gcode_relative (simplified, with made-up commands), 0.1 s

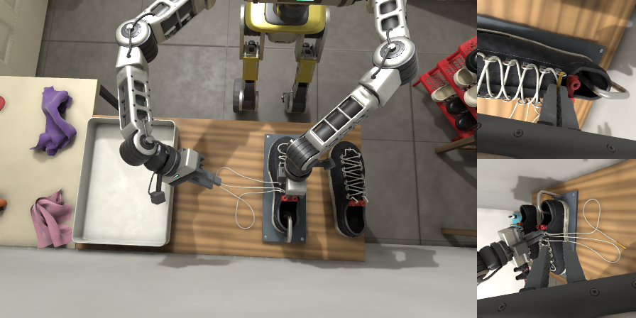R 610 -206 1098, 24 71 -67, 24 -71 -66, 20. L 608 7 975, 32 0 -95, 95 0 32, 3. Base. Camera 687 -129 1866, -18 -2 -98, -5 100 -1

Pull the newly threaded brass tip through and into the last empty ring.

T2 G91 G1 X-0.4 Y4.8 Z-0.8 A0.0 B0.0 C0.0 S0.1
